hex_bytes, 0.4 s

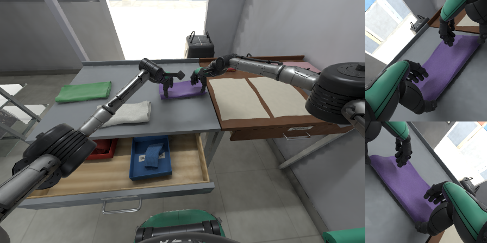R 86 416 580, -6 99 9, -55 -11 83, 58, tips 15 11 124, 21 83 125, 4 83 125, -12 84 122, -27 86 109. L -67 414 544, 3 99 12, -18 12 -98, 58, tips 15 -10 124, 21 -83 125, 4 -83 125, -12 -84 122, -27 -86 109. Base. Head -5 42. Camera 1266, 1 77 63, 100 -1 0

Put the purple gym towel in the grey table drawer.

8017EB8618008008008297FF8528008007BB8007FF7BB8007FF7BE8008007C38008018108598008008008478007A38018018468017FF8378007FF837800801844800800800800800800
